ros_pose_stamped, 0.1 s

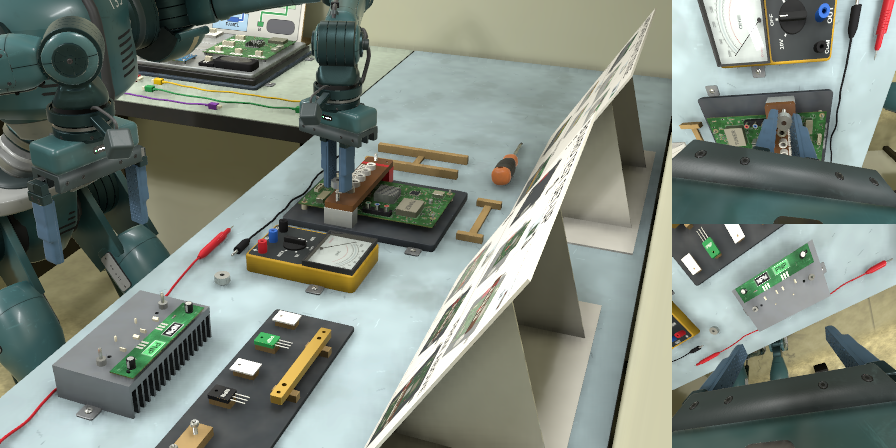R 451 -261 959, 0 0 -100, 0 -100 0, 110. L 480 151 882, 0 0 -100, -100 4 0, 19. Base. Camera 1192 -788 1413, -54 71 -46, 80 61 0
right_pose: {position: {x: 0.4511, y: -0.2615, z: 0.9594}, orientation: {x: -1.000, y: 0.000, z: 0.000, w: 0.000}}
right_gripper: {position: 0.1100}
left_pose: {position: {x: 0.4799, y: 0.1512, z: 0.8820}, orientation: {x: -0.694, y: 0.720, z: -0.001, w: 0.000}}
left_gripper: {position: 0.0187}
base: {forward: 0.0000, left: 0.0000, turn_left: 0.000}

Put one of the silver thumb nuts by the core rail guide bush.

left_pose: {position: {x: 0.4806, y: 0.1502, z: 0.8772}, orientation: {x: -0.694, y: 0.720, z: -0.001, w: 0.000}}
left_gripper: {position: 0.0003}
